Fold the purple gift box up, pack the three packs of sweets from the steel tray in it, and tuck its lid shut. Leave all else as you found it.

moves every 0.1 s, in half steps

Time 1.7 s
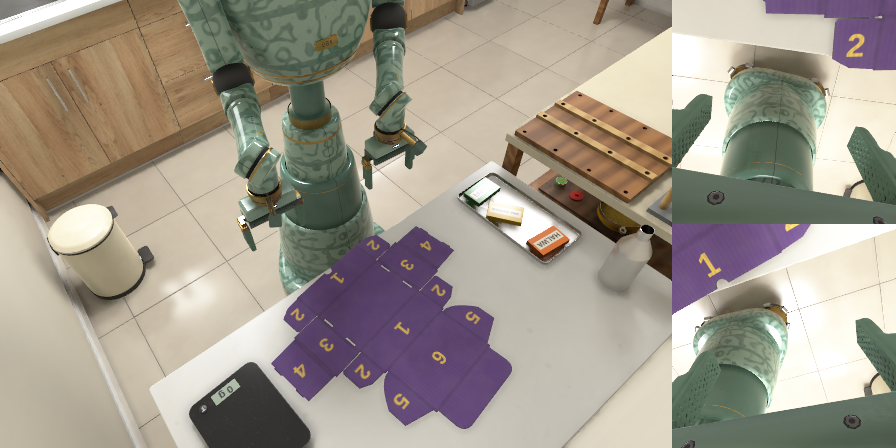C551 R454705413501600500415500448110e432652483 L517712461500600499415499448110e522650534

hold
Le510500499
Le524498498
Le533496496
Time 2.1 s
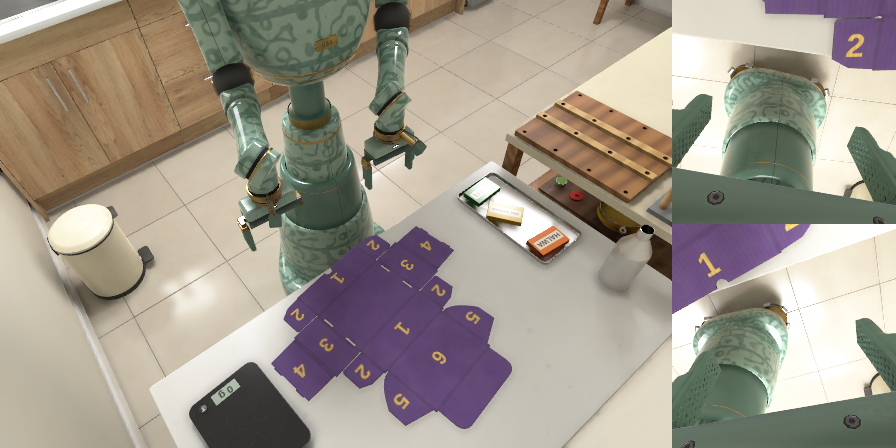C551 R454705413501600500415500448110e432652483 L517712461500600499415499448110e524650534

hold
hold
hold
hold
R500498500e481502494
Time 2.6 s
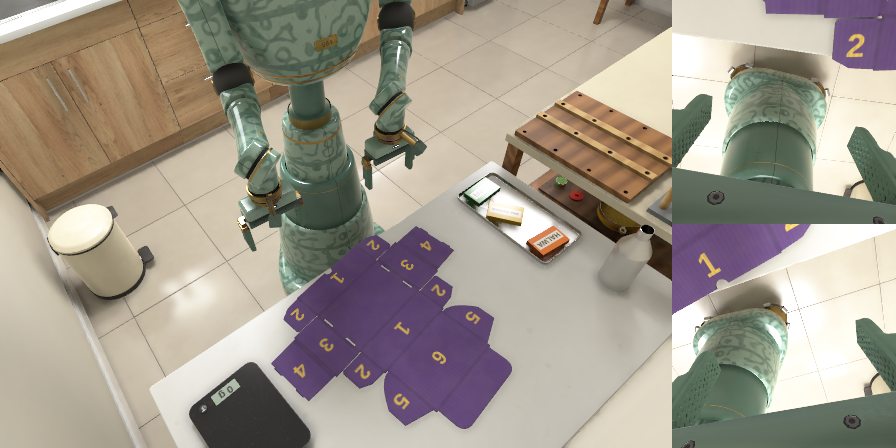C551 R454705413501600500415500448110e432652483 L517712461500600499415499448110e527649533

Re463504488
Re468504488
R499500502
hold
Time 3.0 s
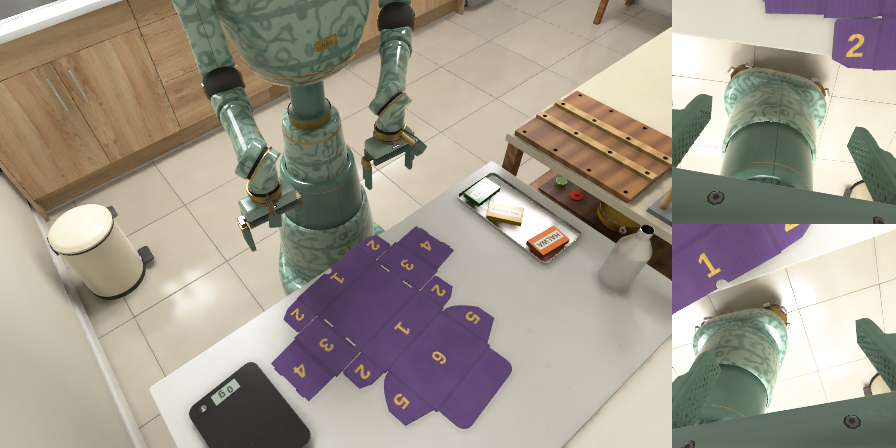C551 R454705413500600500415500448110e426652481 L517712461500600499415499448110e527650533

hold
B501499501
B504493504
B509484509
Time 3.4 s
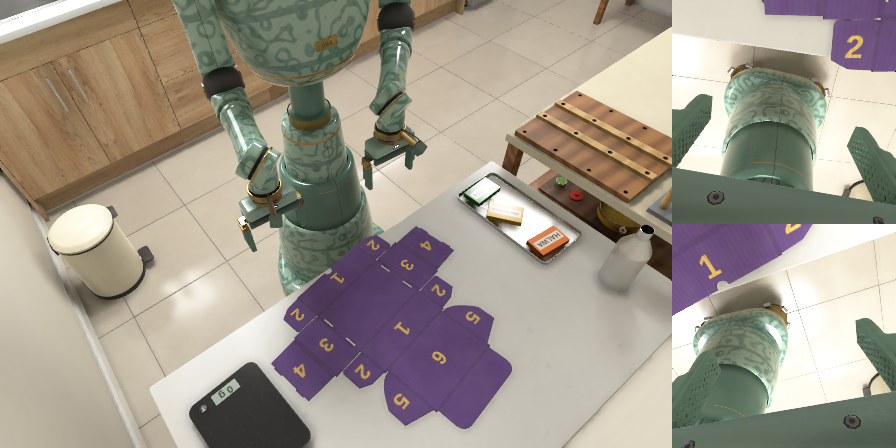C551 R454705412500600499415500447110e426652480 L517712460499600499415499447110e526650532

B514473515
B520464521
B525456526
B529450530
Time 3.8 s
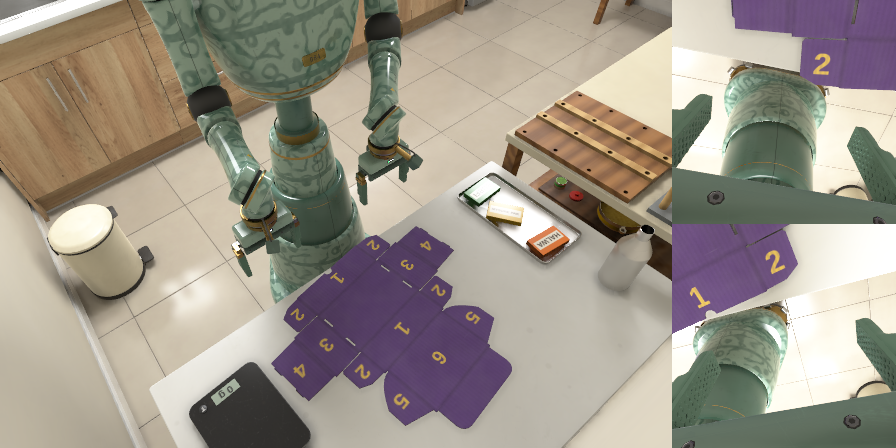C551 R453705395501600500419500441110e421652463 L513712447500600499419499442110e518650522

B531447532
B532444533
B532444533
B531445532
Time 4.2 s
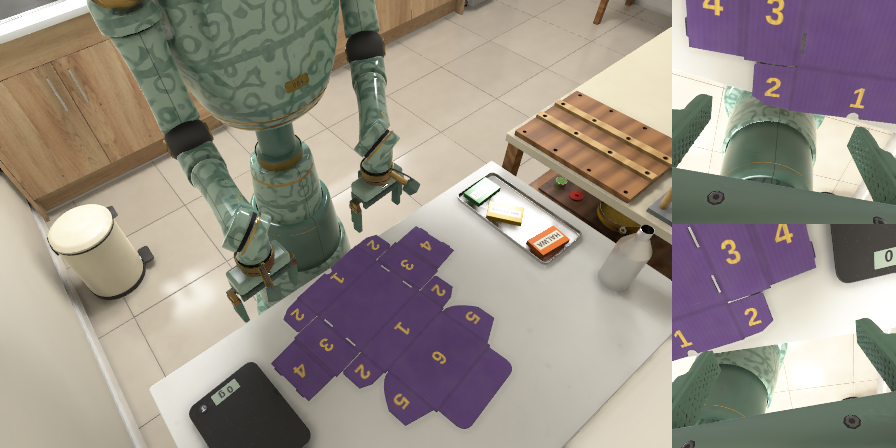C551 R453705370501600500425500434110e415652435 L508712428500600499425499434110e506650503

B529450529
B526455526
B521463522
B515472517
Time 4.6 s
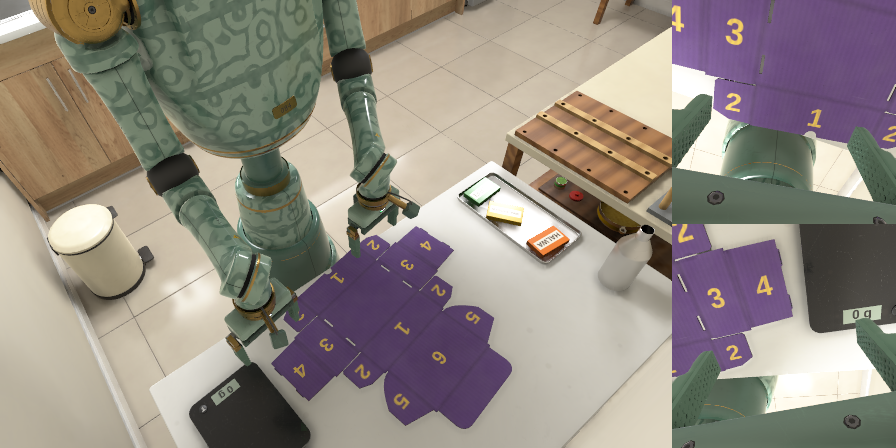C551 R456705350501600500430501428110e413652412 L506713412500600500430500429110e498650486

B510482511
B504492505
hold
hold
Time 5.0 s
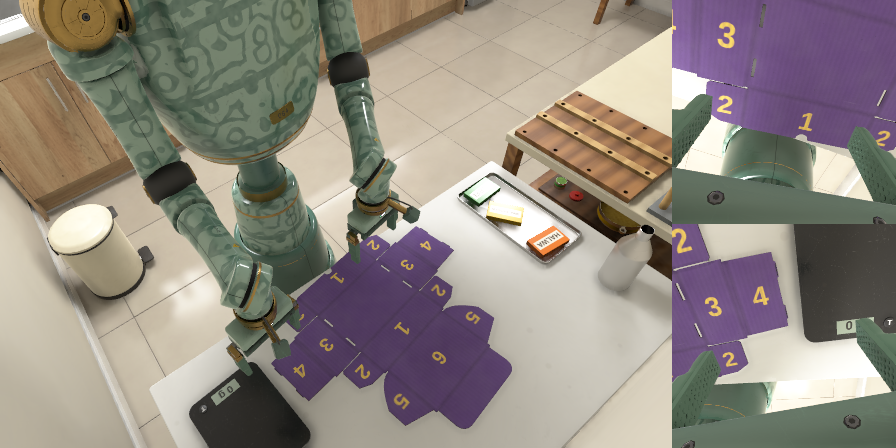C551 R456705348501600500431500427110e412652406 L506712410500600499431499428110e496650482

hold
hold
hold
hold
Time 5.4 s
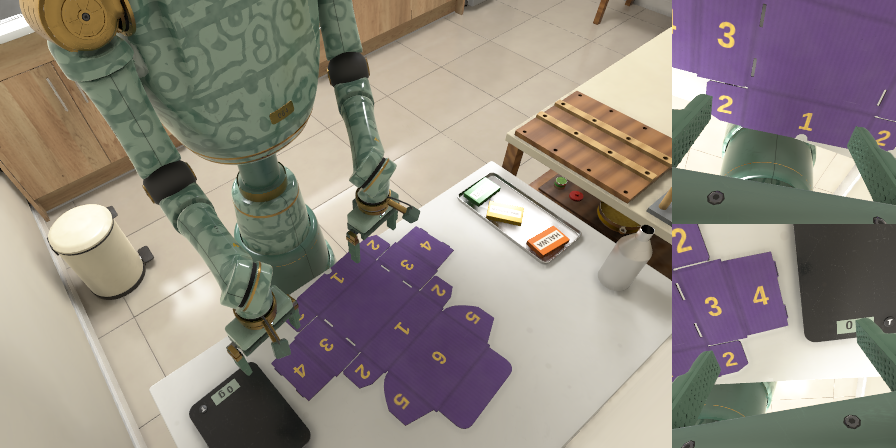C551 R456705348501600500431500428110e412652406 L506712410500600499431499428110e496650482

hold
R500498500
R498496492495500501500
R493488480486500504500
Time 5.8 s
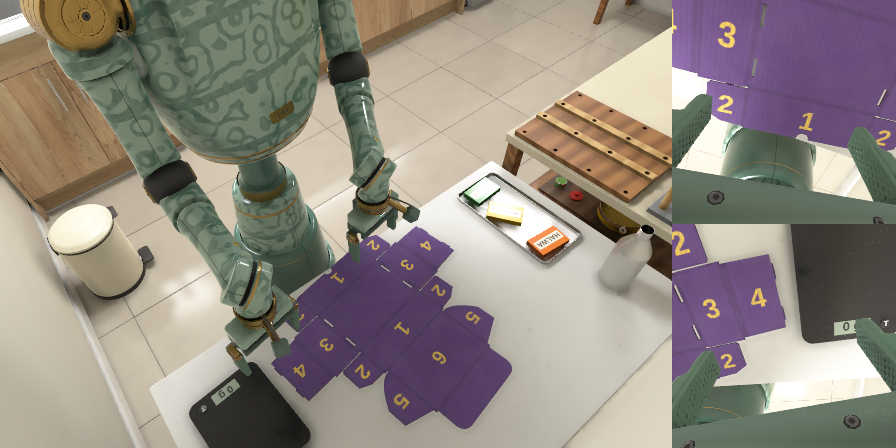C551 R456705346500600497431498428110e412652406 L506712410500600499431499428110e496650482

R489478466477500508500
R487466451466500511500e488502498
R487448437454500513500e480502498
R488428429443498511500e480502502
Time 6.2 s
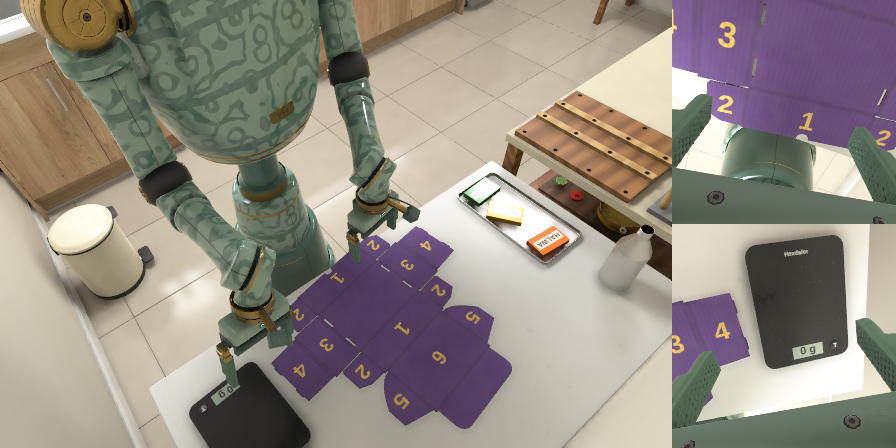C551 R453696335492595469432472432110e410653406 L506712410500600499431499428110e496650482

R493402424432498510500e479502504
R502372428423496506500e476502502
R513340436414494501500e473502503
R521310452406488499500e468502503
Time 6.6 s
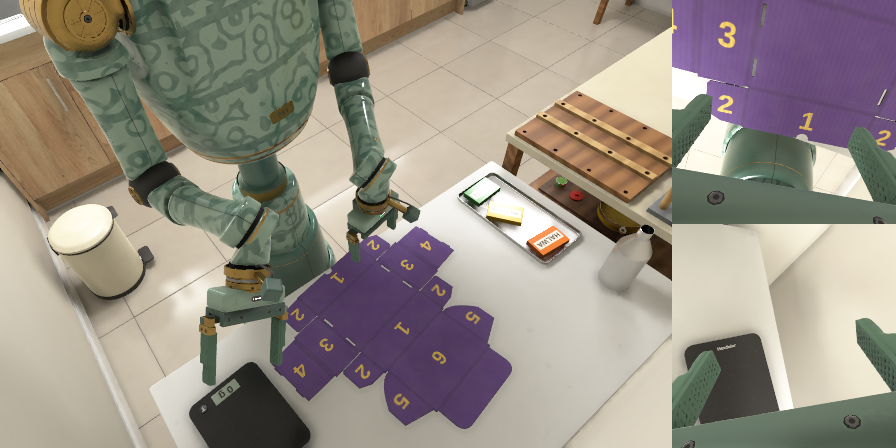C551 R454666320492562422435437457110e405653407 L506712410500600499431499428110e496650482

R524292474403480500500e464502502
R522296494408474512500e462500499
R517318503416472530500e461498496
R511352504426474550500e462498494
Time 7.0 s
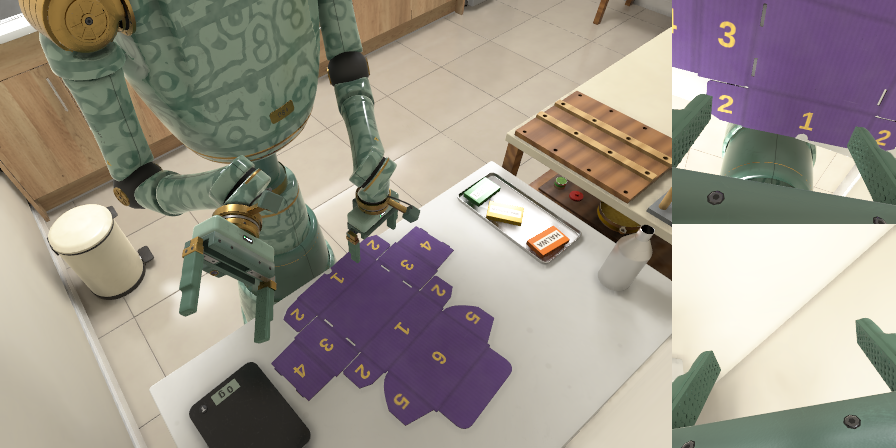C551 R458626319506503400451413495110e398653407 L506712410500600499431499428110e496650482

R513376505427476567500e460498493
R519394511430482578500e459496491
R528408520429486584500e460492489
R537422535426488589500e458490490
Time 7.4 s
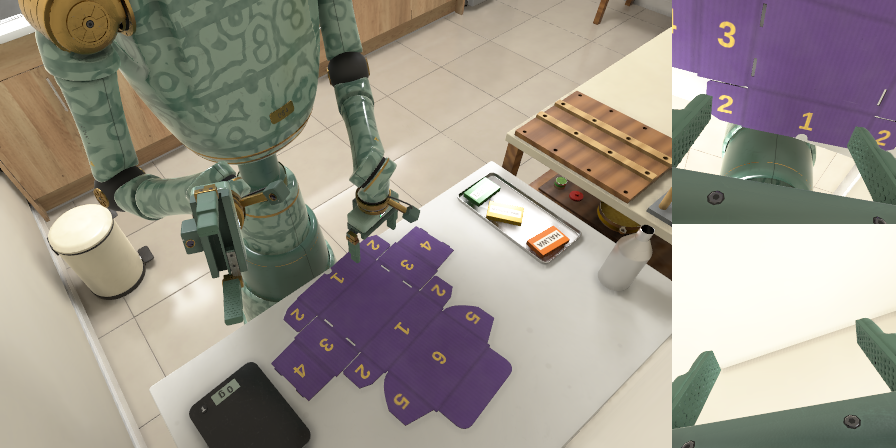C551 R463604322529462412503408540110e390652405 L506712410500600499431499428110e496650482

R547440547422490591500e458490490
R551460557420492592500e459490488
R554482563417494593500e460488486
R556502567415494592500e463488484
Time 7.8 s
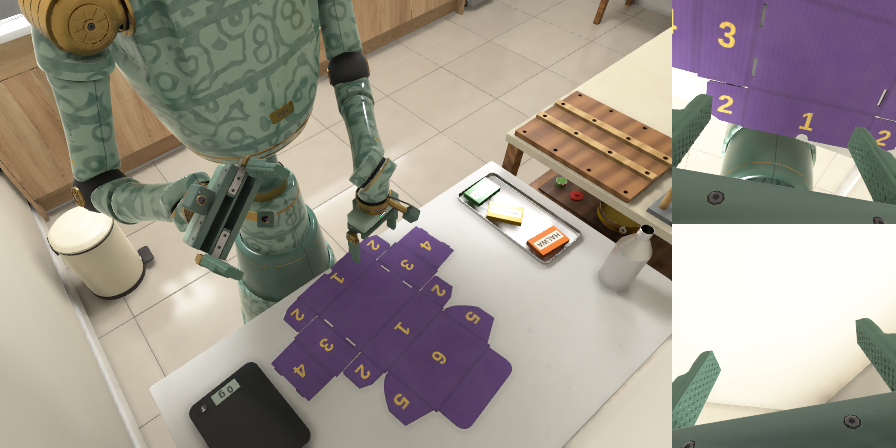C551 R474597335564450442546464581110e381650403 L506712410500600499431499428110e496650482

R558520568413492591500
R555536569407492590500e474484473
R547550564406490584500e471480463
R534564554402488582500e476482461
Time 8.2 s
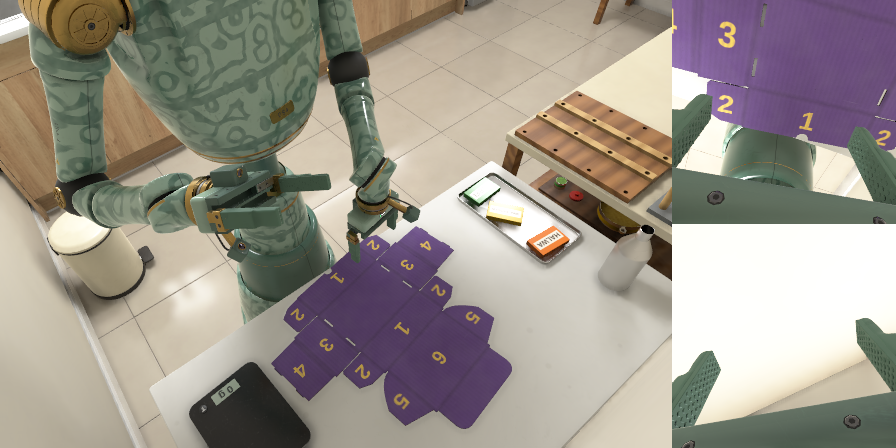C551 R485605349593473474536551578110e376648399 L506712410500600499431499428110e496650482

R519574539404486579500e485486466
R506584526405484577500e487484467
R490586513411482571500e486484469
R474586501416480570500e487484470
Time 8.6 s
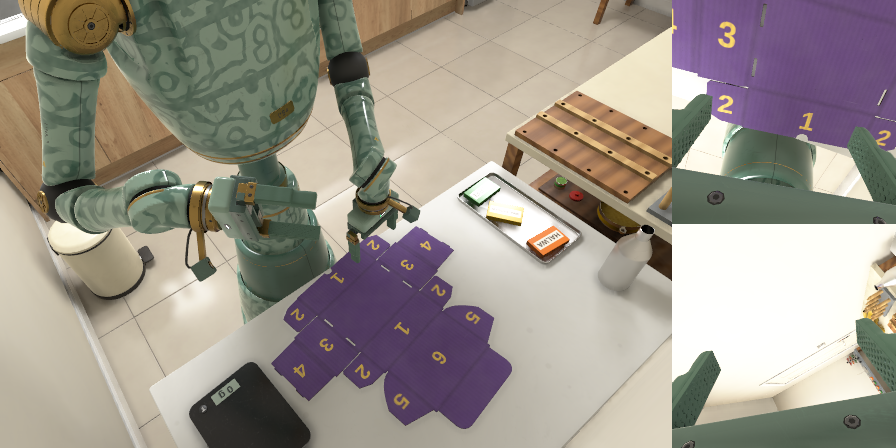C551 R485623354598515490488596525110e373645393 L506712410500600499431499428110e496650482

R462582490419478569500e489484471
R453574478426478566500e492484474
R444566468432478562500e491486476
R438558464437480561500e492486477
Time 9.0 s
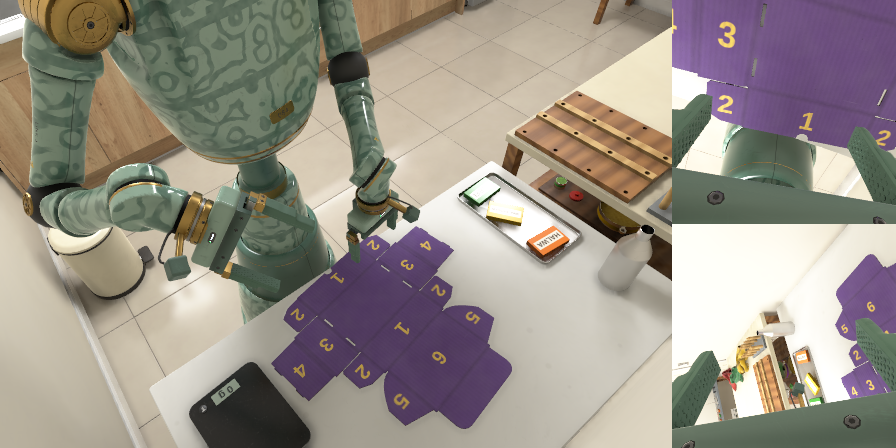C551 R475639348583553486445578469110e371642388 L506712410500600499431499428110e496650482

R435546460444480558500e492486477
R436534459450482555500e496486479
R438526460458484550500e497488482
R440518463464484546500e496490484
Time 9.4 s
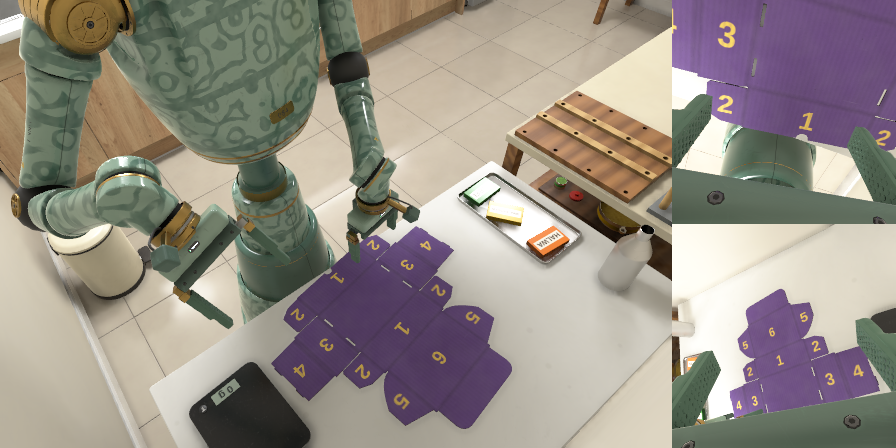C551 R461646340561574472429536439110e369639384 L506712410500600499431499428110e496650482

R445512466470486540500e496490486
R452506470476490534500e497492489
R461502475480492528500e498494492
R470500480484494523500e498494492
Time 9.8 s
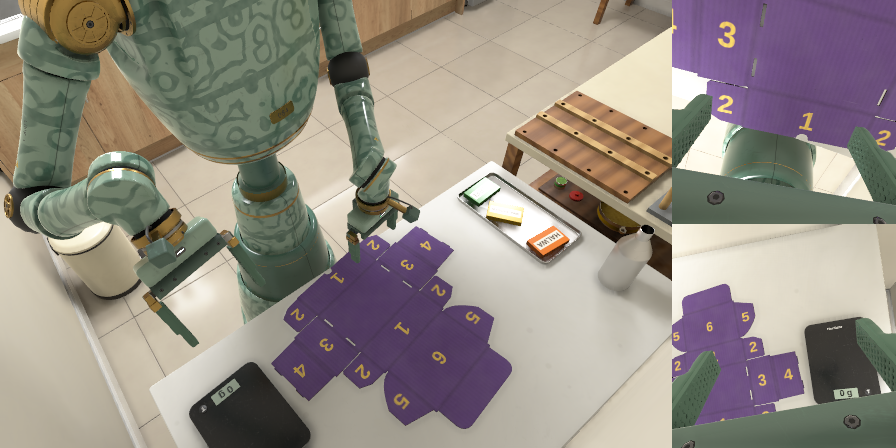C551 R451647334546581463429507430110e368637381 L506712410500600499431499428110e496650482

R477498487488496516500e499496495
R486498492494498510500e499498497
Re501500498
hold
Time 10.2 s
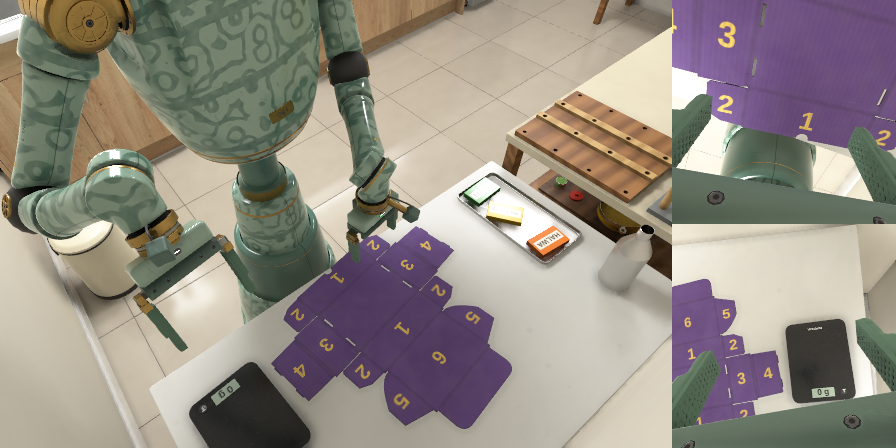C551 R449647332541582460430500428110e368637381 L506712410500600499431499428110e496650482

hold
R510518527506500506491 L511478513498500499491
R520538553512500511476 L521454528498500496476
R529552574516500516500 L528438539496500495500
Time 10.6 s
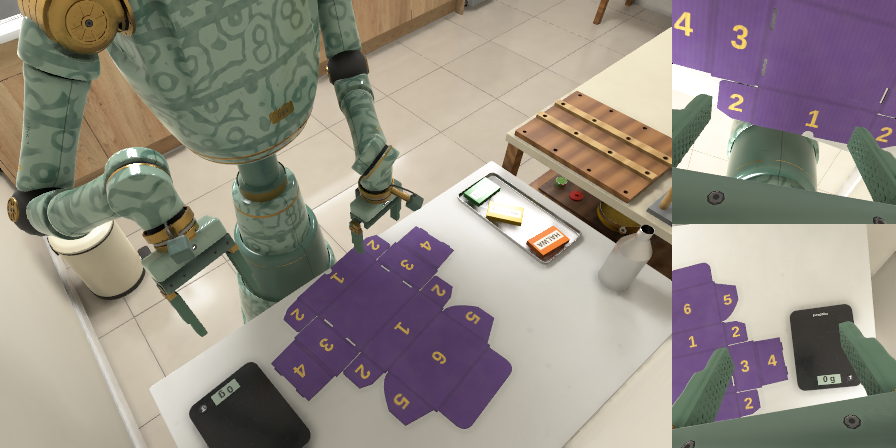C551 R452653339536586465430500429086e370638381 L508706414501600498431499428110e496651486

R534560586520500518486e543524509 L533428547494500494462
R533564591522500522500e554530515 L537420549495500493500
R534564593522500522486e558530519 L538420550495500493486
R534566593522500522500e558530524 L537420549495502493500
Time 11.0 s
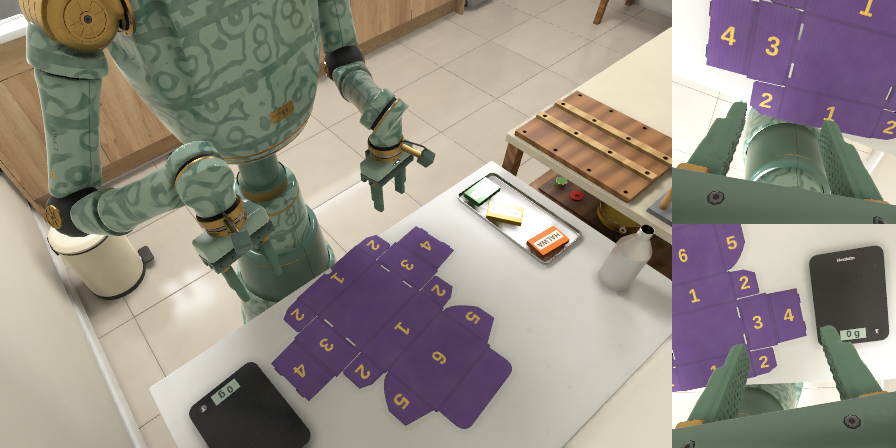C551 R458665356523594477430500429058e381643384 L515692423506600493431499428058e494653495

R532562590521498519492e555528529 L535424548495502493492
R526550575518498517500 L530436540496500495500
R520538558514500512500 L523450532498500496500
R511520529508500507500 L513472517
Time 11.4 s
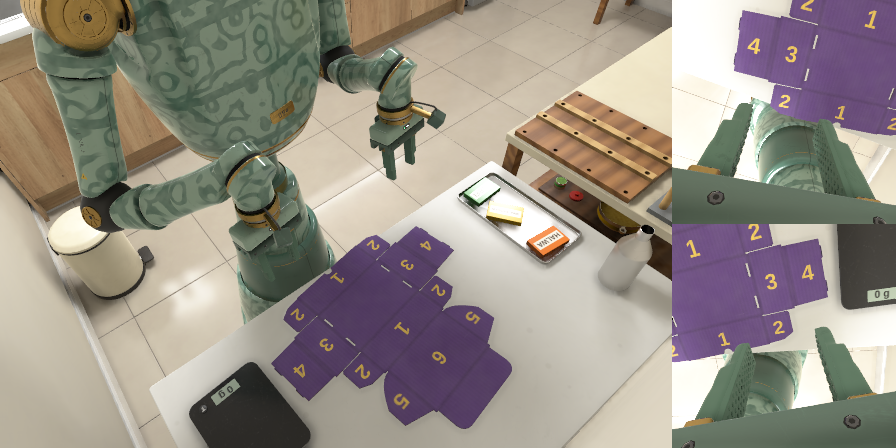C551 R464677373511599490430500428050e391648389 L522677432510599489430499429050e490654498

R504506509
hold
hold
hold
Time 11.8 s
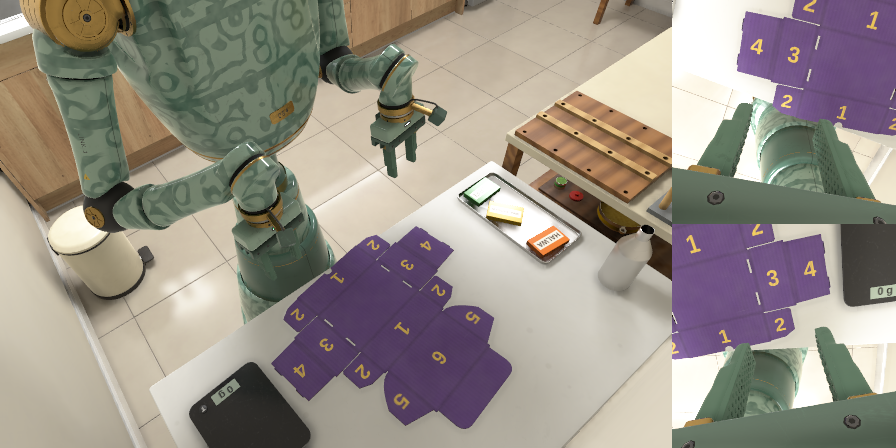C551 R465677373510599490430500428050e392648390 L522677432510599490430500429050e489654497

R499506502e494502490 L500506500
R500518500e491506476 L500518500e503518502
R498532499e491516467 L500532500e502532501
R500542500e491524467 L500542500e503540502
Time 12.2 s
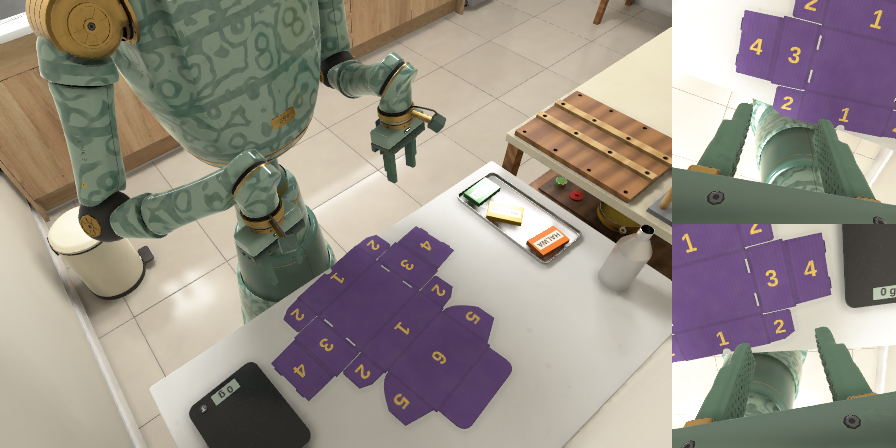C551 R464682373510599490430500428050e390650385 L522682432510599490430500429050e489657498

R500552500e490528469 L499552502e509544508
R500550500e491528472 L499550502e508544507
R500546500e493530475 L500548500e503544502
R500542500e497530477 L498542499e501542498
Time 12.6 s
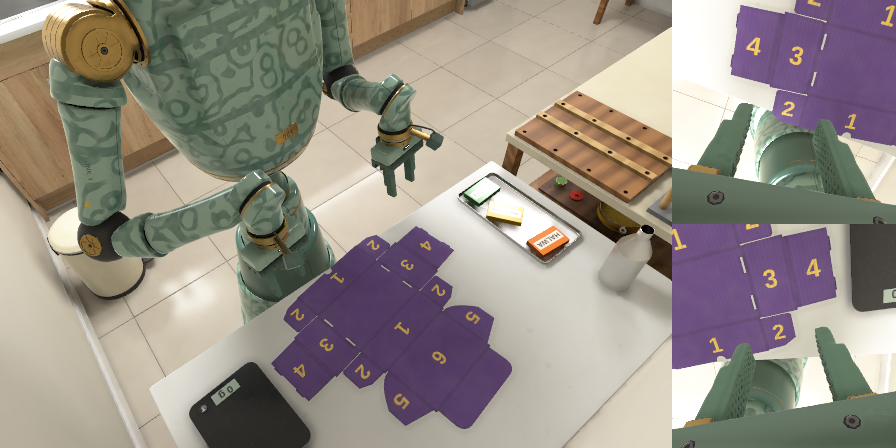C551 R464693373510599490430500428050e389656380 L522693432510599490430500429050e491667499

R500542500e497530477 L500542500e501542498
R502540501e499530478 L500540500e501542498
R500540500e499530478 L499540502e499542497
R500540500e499530478 L499540502e498542496
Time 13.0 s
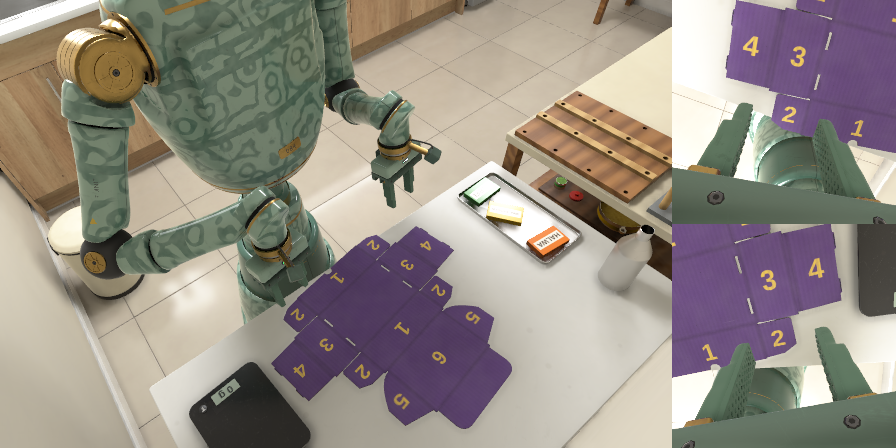C551 R465702373510599490430500428050e388663375 L522702433510599490430500429050e491676499

R499542502e499530478 L500542500e499544497
R499540502e500530477 L500542500e499544497
R500540500e500528477 L500540500e499544497
R500540500e501526475 L500540500e499542497
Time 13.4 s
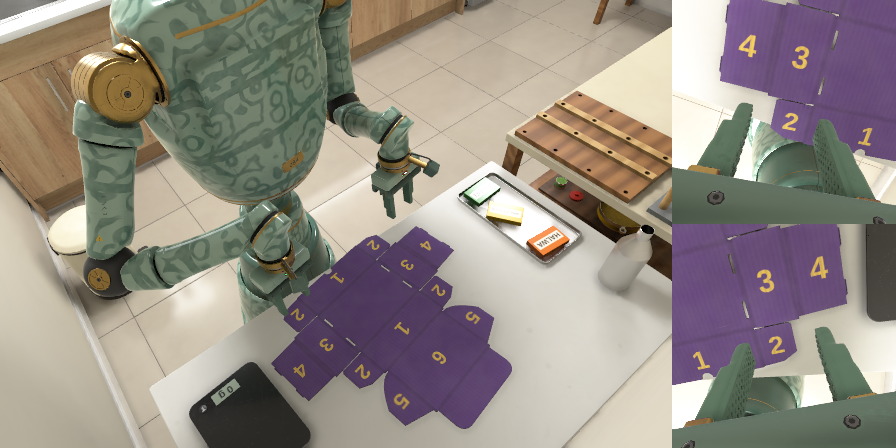C551 R465711373510599490430500428050e388669370 L522711432510599490430500429050e490685499

R500536500e501522470 L500536500e497542494
R500526500e503518467 L500526500e487542486
R500512500e503504471 L500512500e488524489
Re502494485 Le498506496
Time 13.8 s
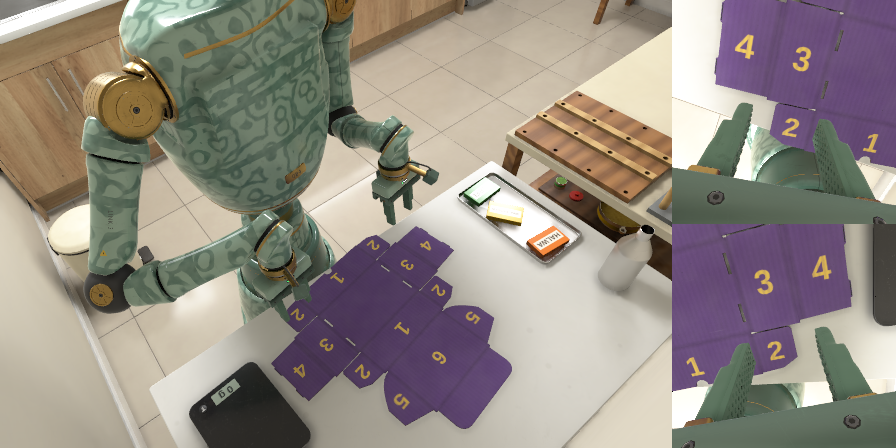C551 R465715373510599490430500428050e389673364 L522715432510599490430499429050e488693497

hold
hold
hold
R521514484504500500500 L515514481501500503500
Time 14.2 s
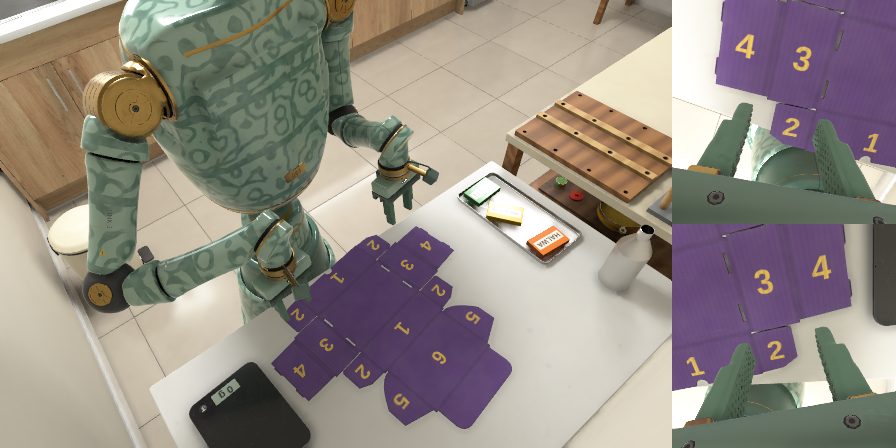C551 R464715373510599490430500428050e389672363 L522715432510599490430500429050e489693497

R544530468508500502500 L533528459503500506500
R564542453510500503500 L550540441504500509500
R573550445511500504500 L557548429505498512500
R577552443511500504500 L560550428504498514500
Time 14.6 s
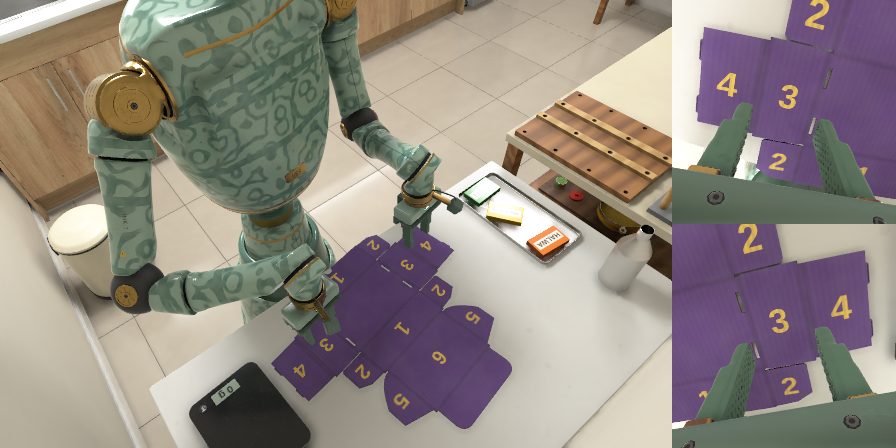C551 R479725363507600499430504429050e400674364 L533725419502600494431497428050e501691488

R577556443512500502500 L560554428502500513500
R569568447511498501500 L555564437501500510500
R555578456506498501500 L546576448500500507500
R537578468 L534576464
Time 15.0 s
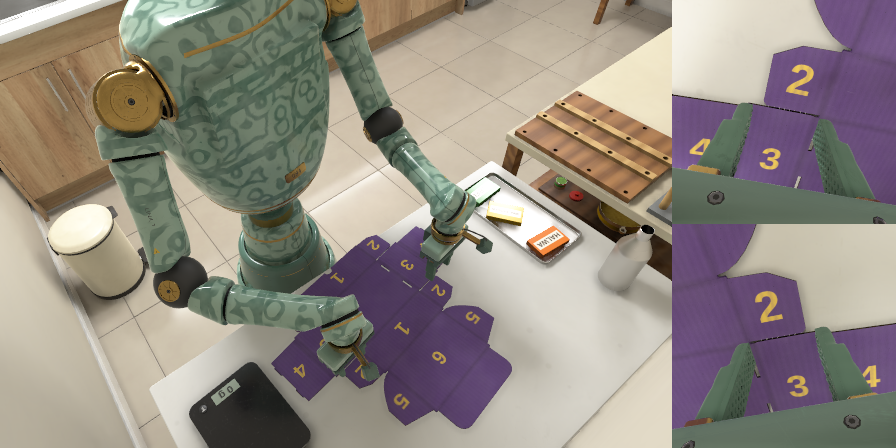C551 R492740352504600506431507428050e418675366 L543740406494600496431494428050e515683475

R523572481 L522570478
R509552492 L508550491
R502532497 L501532498
R500518500 L500518500
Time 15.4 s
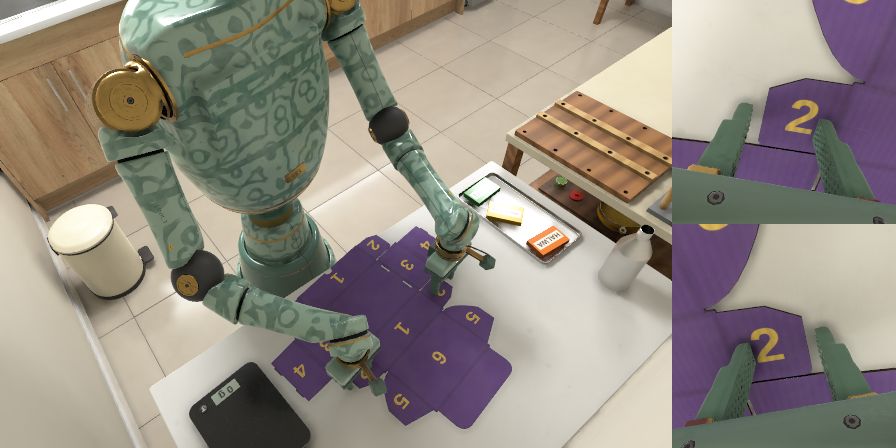C551 R494750350505600505431507428050e425675369 L545749404495600496431493428050e518680471

R499514502 L500512500
hold
L500504500
R499510502503500499500
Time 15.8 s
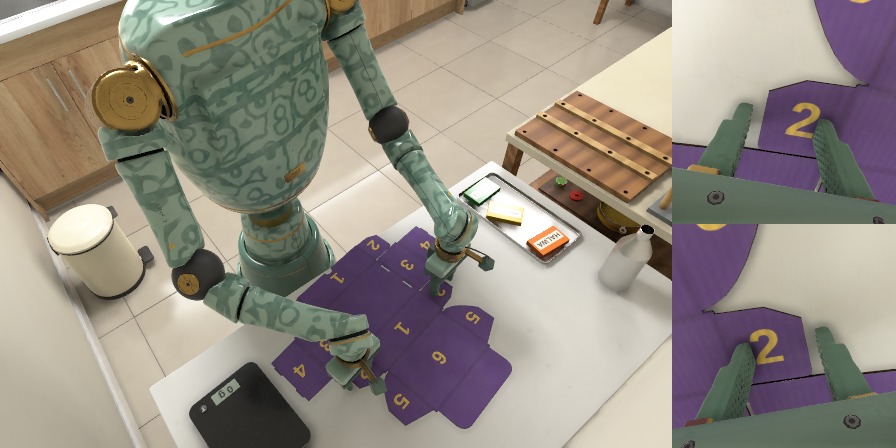C551 R494750350504600504430506428050e426675370 L545750404495600495431493428050e518680471

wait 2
L500504500
L501508498
hold
L500508500
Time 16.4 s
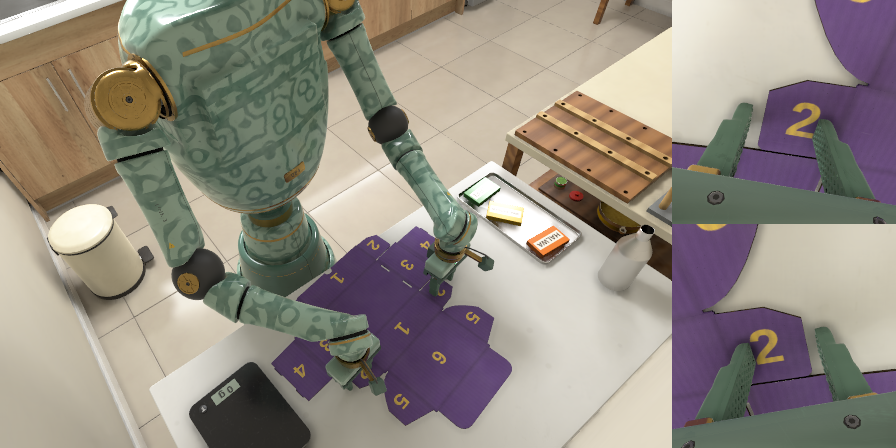C551 R494750350505600504430506428050e426675370 L545751404496600496431494428050e518680471

hold
hold
R505506507 L495506493
R510504515 L492504486
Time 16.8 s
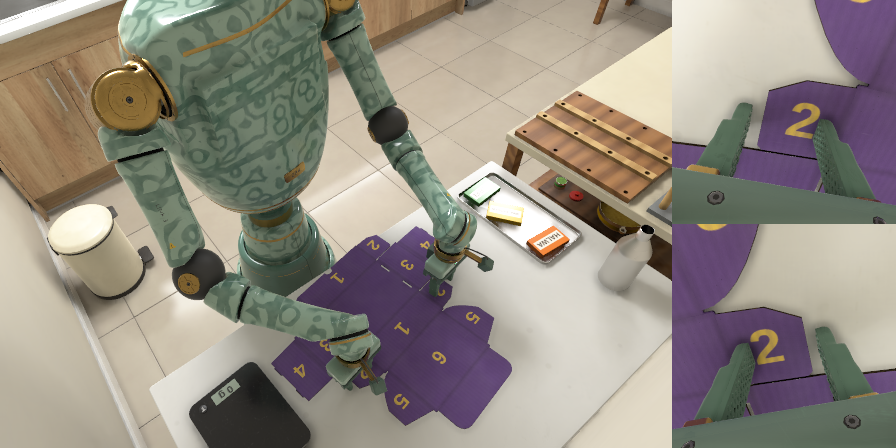C551 R495750350504600504430506429051e426675370 L545751404496600496431495428051e518680470

R514502520 L488502481
R513502517 L488502484
R509500512 L490500490
R507496508 L493496492
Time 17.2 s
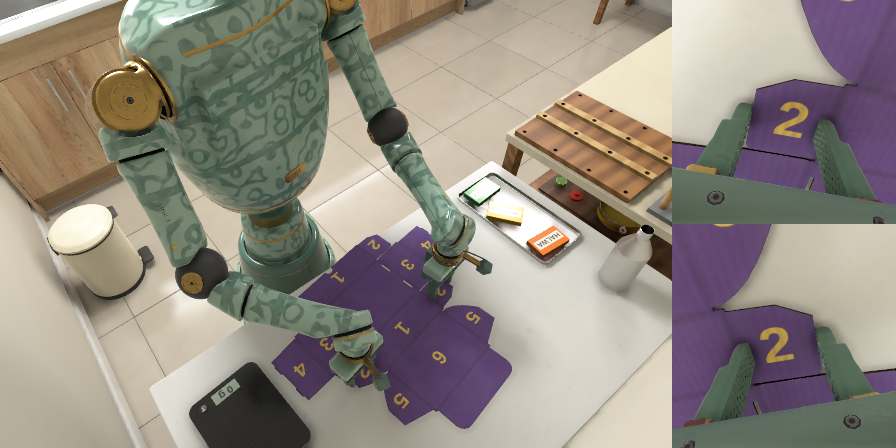C551 R496750352504600504430505428051e427676371 L544751403496600497431495428051e517679469

R507490508 L493492492
R508486509 L492486491
R507482511506500494500 L491482492494500503500
R507480511509500492500 L489480491491500508500
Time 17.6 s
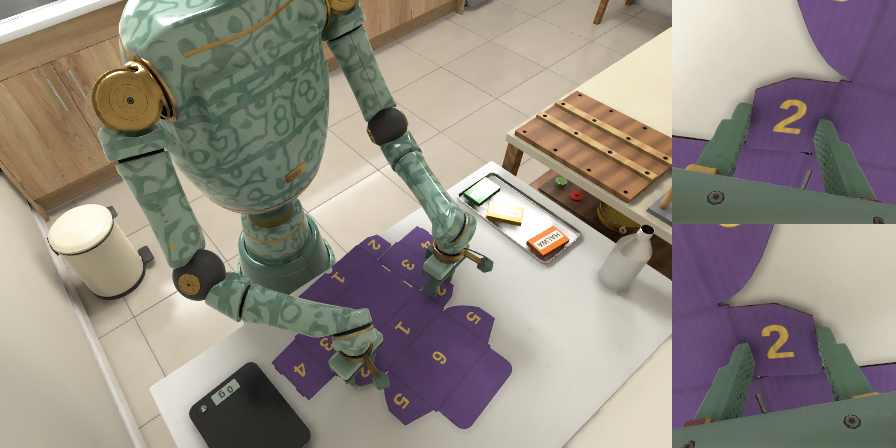C551 R496748352505600505430508429051e426675370 L544748402495600495431493428052e517680470

R509478512511500488500 L488478489488500514500
R511476513515500486500 L489476487485500514500
R513476514517500482500 L487476486481500517500
R514476515520500481500 L486476485480500519500
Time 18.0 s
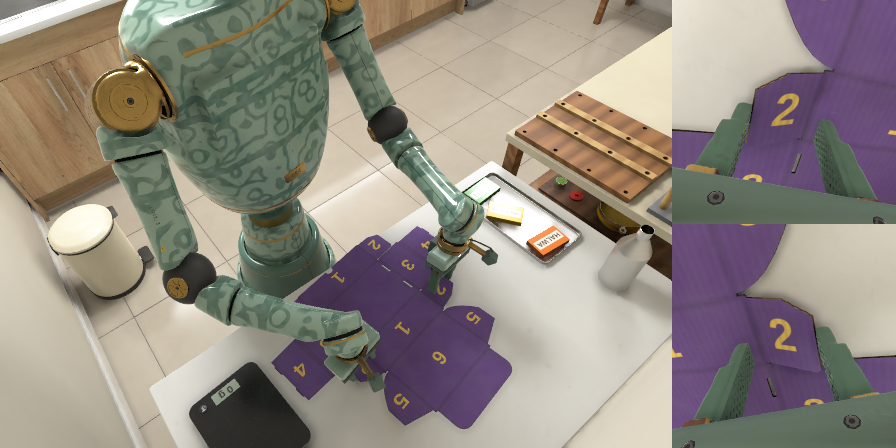C551 R497743353514598514431520430051e422675368 L543743401486598486432480429052e517681473

R515476518522500478500 L484474484479500520500
R517476519523500476500 L482476483476500521500
R517476519525500477500 L480476482475500523500
R518478522525500477500 L480480479475500523500
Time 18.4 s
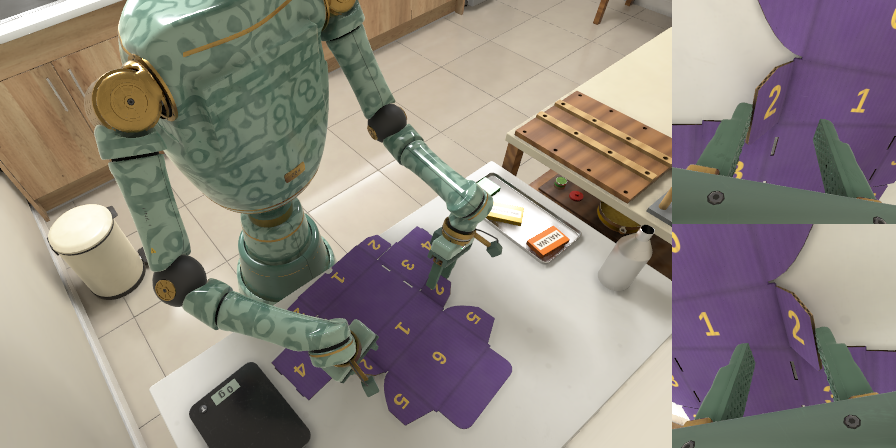C551 R499737355528592528436540435050e418676367 L541737399473592472436461434051e518682476

R519484523522500478500 L478484478477500524500
R521488524520500481495 L474488476479500520494
R521498524518500485500 L475496474483500518500
R521508524514500487489 L475508474487500515490
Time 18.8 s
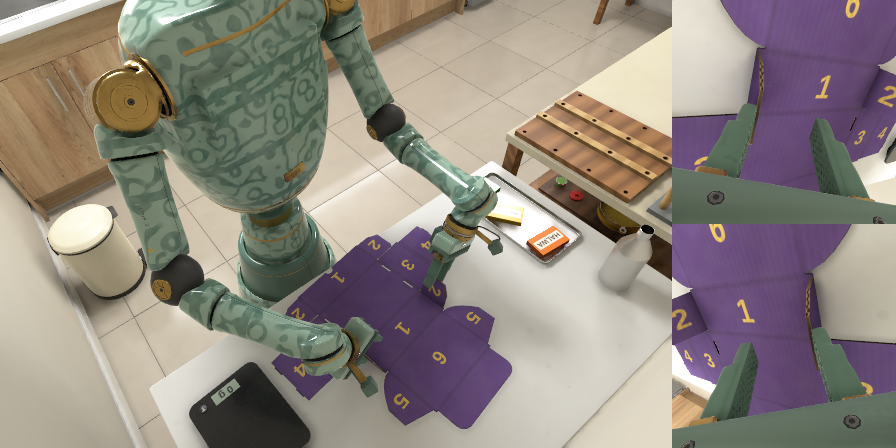C551 R502733359539584539441555440034e416676368 L537733396462584461442446439034e517682476

R522522526 L474522476493500508500
R522532526502500501491 L476534477500500500491
R519546523496498507500 L480548479506502494500
R523530520492500507500 L482532476507500492500
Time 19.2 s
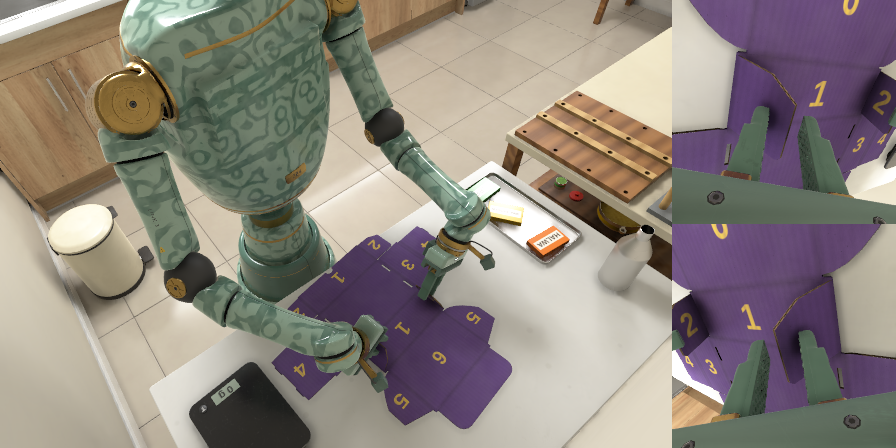C551 R507739363538584539441554440025e420678371 L533739391463585462441447439025e515682473

R518524524488500509500 L479524481508500491500
R517526523491500508500 L478524483508500491500
R514518512494500506500 L486518488506500494500
hold
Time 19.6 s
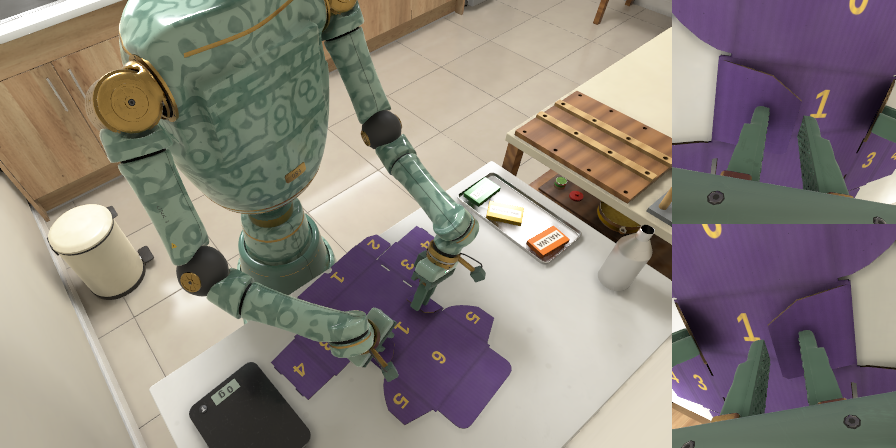C551 R510743367533588534438547437025e426678374 L530744388467588467438453437025e514681468

hold
hold
R499500502
L500500500
hold
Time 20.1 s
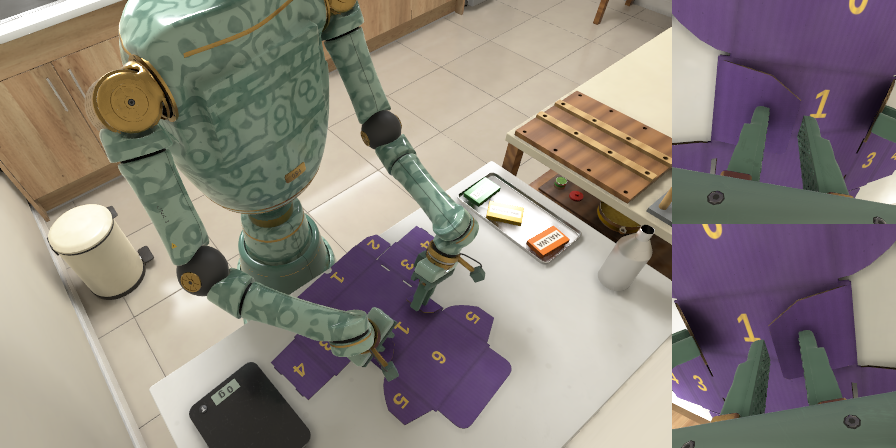C551 R510743367533588534438547437025e426678374 L529744388467588467438453437025e513681468

R498500503
hold
hold
R500500500
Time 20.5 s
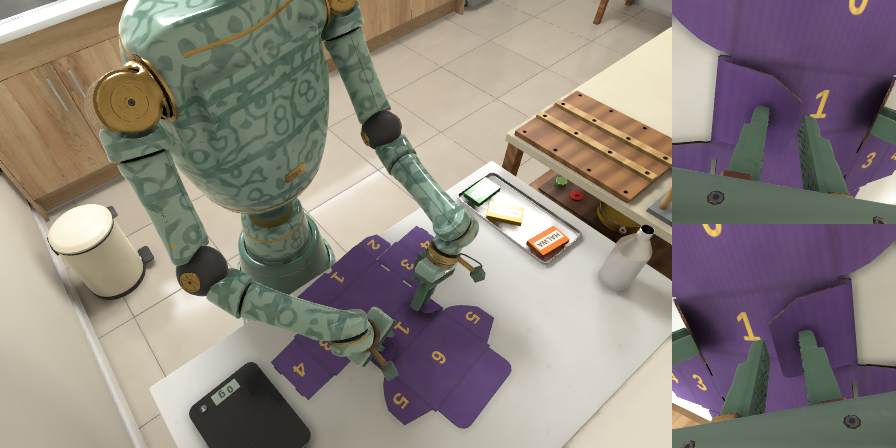C551 R510743367533588534438547437025e426678374 L530744388467588467438453437025e513681468

R502502501 L500502500
R504512505 L496512495
R507524508 L492524493
R505524507 L492522493
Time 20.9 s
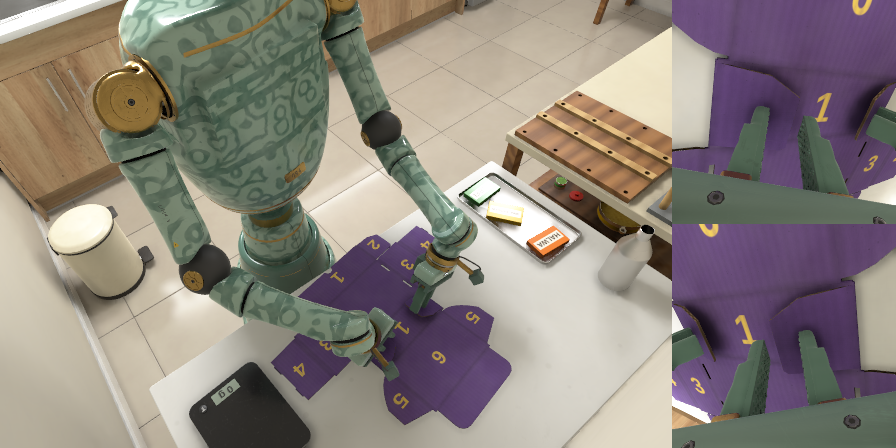C551 R511746368533588534438547437025e427678375 L529746387467588467439453437025e514680467

R504516505 L495516497
hold
R504510505 L497512498
R509510508 L503510502
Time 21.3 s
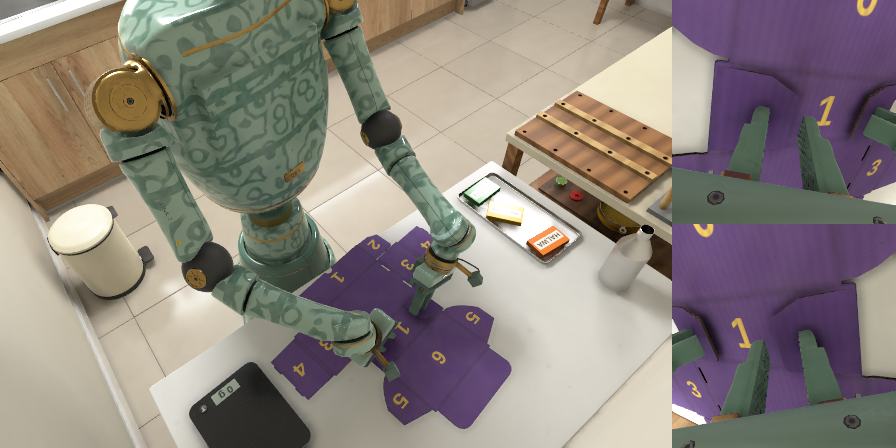C551 R511747368533589533438546437025e428678375 L529747387468589467438454437025e514679466

R519510511 L512510507
R531508518 L524510511
R536510521 L530510515
R535508523 L530510517
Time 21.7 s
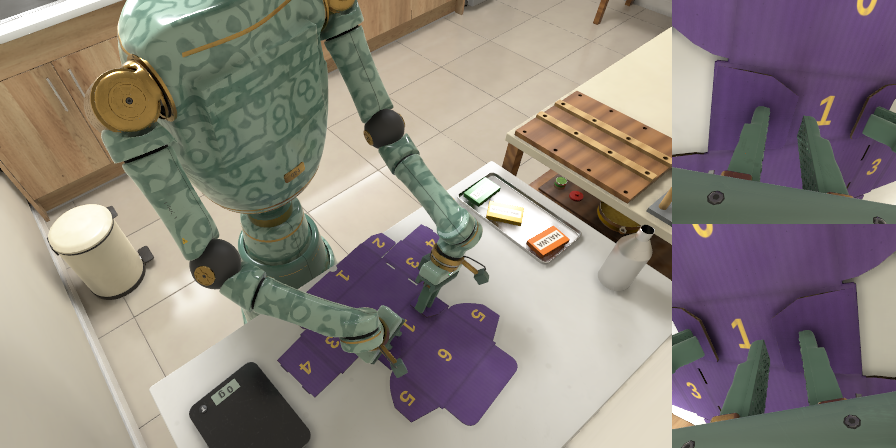C551 R515747370532589533438546437025e433677376 L533747388467588467438453437024e516679467

R529506521 L523508513
R519500515 L513502510500500500500
R508488509 L504488505501500498500
R500458500494500506500 L502460504508500493500
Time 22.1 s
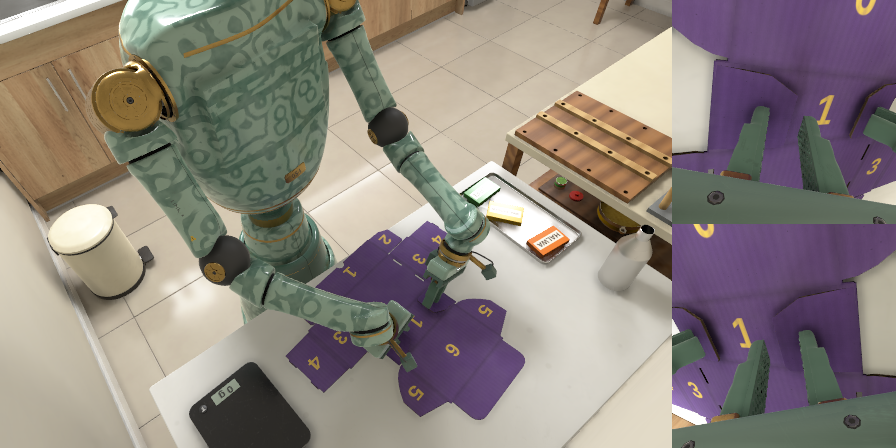C551 R519746372532589533438546437025e436676378 L537746391468589467438454436025e517679468

R487430495485500514512 L504430514516500484512
R449422496478500522500 L501424551522500478500
R409436501474500525506 L497436590526500475507e485532563
R387464516478500522500 L479464613524500479500
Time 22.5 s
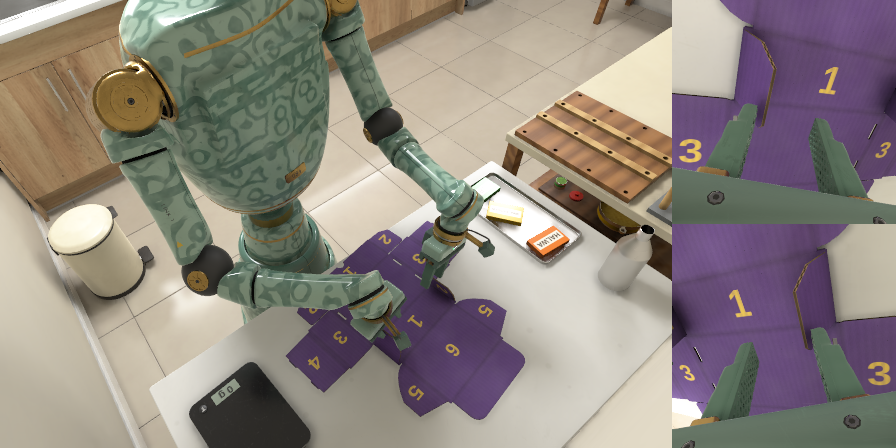C551 R509732371520596519432527432044e427677372 L537732400481596480433473431043e515684476

R381490531483500518503 L465490618519500483504
R381510543488498514500 L456510618514502487500
R384520549491498511503 L451522615512502491500
R389530549491500511500 L448532611511500493500
